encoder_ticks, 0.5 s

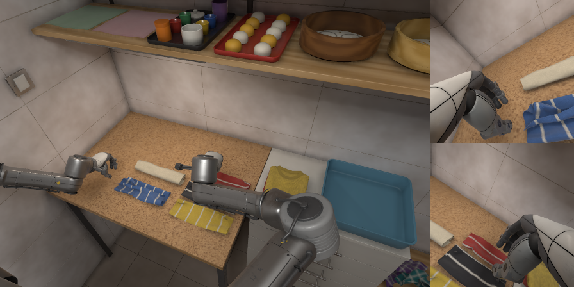R joints 85 44 -97 108 37 -56 102, 699 -16 1033, 8 16 -98, 99 10 10, 32, tips 15 26 134, 25 75 135, 6 74 135, -11 43 71. L joints 52 79 -91 105 15 -45 105, 640 462 899, 12 4 -99, -94 -33 -12, 31, tips 15 -27 134, 25 -74 135, 6 -75 135, -11 -43 71. Torso joints 793. Base. Camera 142 -341 1806, 64 33 -69, 41 -91 -5
3020,2551,950,3273,2470,1415,3213,32,15,26,134,25,75,135,6,74,135,-11,43,71,2643,2945,1017,3248,2216,1534,3248,31,15,-27,134,25,-74,135,6,-75,135,-11,-43,71,793,0,0,2048

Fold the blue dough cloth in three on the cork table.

3020,2551,950,3273,2470,1414,3214,32,15,27,134,25,75,135,6,75,135,-11,43,70,2631,2880,1018,3232,2265,1456,3280,27,15,-29,134,25,-71,135,6,-72,135,-11,-43,71,793,0,0,2048
